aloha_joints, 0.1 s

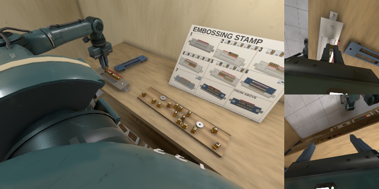R joints 40 112 -13 123 -59 103 -154, 260 -404 257, 0 0 -100, 0 100 0, 110. L joints 95 101 -97 86 89 -89 -95, 295 632 65, -1 0 -100, 99 16 0, 13. Torso joints 333. Base. Head 49 47. Camera 81 61 441, 45 52 -73, 76 -65 0
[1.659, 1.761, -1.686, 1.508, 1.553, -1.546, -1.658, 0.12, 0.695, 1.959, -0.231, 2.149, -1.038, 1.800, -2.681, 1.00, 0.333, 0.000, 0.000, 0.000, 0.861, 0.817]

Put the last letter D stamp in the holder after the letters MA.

[1.656, 1.760, -1.691, 1.508, 1.555, -1.537, -1.657, 0.00, 0.695, 1.959, -0.231, 2.149, -1.038, 1.800, -2.681, 1.00, 0.333, 0.000, 0.000, 0.000, 0.861, 0.817]
